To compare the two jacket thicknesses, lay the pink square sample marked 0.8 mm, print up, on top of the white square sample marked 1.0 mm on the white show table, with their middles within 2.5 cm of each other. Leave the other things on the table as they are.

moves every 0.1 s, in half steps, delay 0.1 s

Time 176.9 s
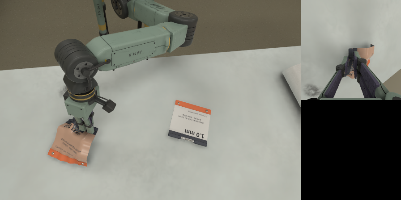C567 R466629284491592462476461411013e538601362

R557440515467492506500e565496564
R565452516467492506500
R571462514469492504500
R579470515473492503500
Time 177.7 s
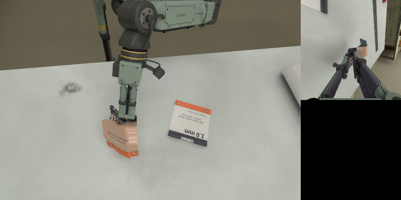C567 R500614291495572431490431428000e563605392

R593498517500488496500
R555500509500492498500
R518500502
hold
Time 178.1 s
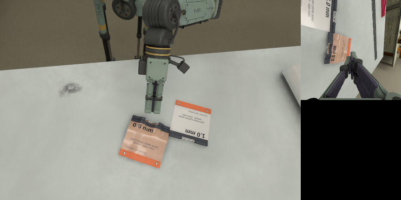C567 R513614293500572431493431428000e566607398

R500500500500500500500
R500502500500500500515
R510514501500504498500
R522528503502508498530
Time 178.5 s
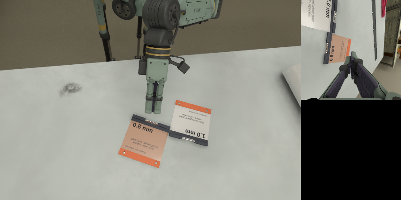C567 R514615294500572431492431428006e567608399

R534544506502512496500
R539556507503516494500
R545562507503518494500
R548562506503518494500
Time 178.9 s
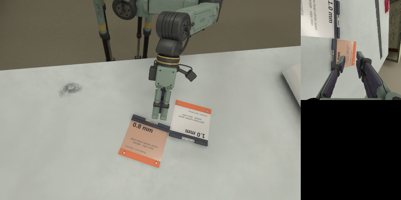C567 R523626295495574433481433428030e571618405

R538552505502514496500
R526536505502510496500
R516520504502506498500
R506508501
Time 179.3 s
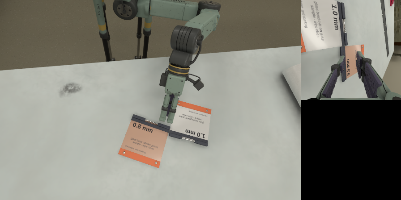C567 R529635296491575434474435429030e573626409

R500502500500500500500
hold
R500500500
R498506496510500499500
